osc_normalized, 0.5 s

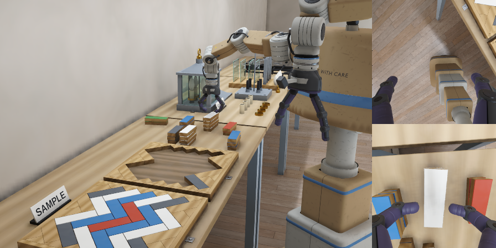R -10 -773 84, 0 0 -100, -49 87 -1, 46, tips 0 -31 130, 0 31 130. L 441 167 330, 0 0 -100, 0 -100 0, 126, tips 0 75 146, 0 -74 147. Base. Camera 1218 794 638, -54 -79 -30, -82 57 -1

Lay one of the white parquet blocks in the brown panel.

[-0.002, 0.011, -0.111, 0.000, 0.000, 0.000, 0.27, 0.000, 0.000, 0.000, 0.000, 0.000, 0.000, 0.000, 0.000, 0.000, 0.000, 0.000, 0.000, -1.00, 0.000, 0.000, 0.000, 0.000, 0.000, 0.000, 0.000, 0.000, 0.000]
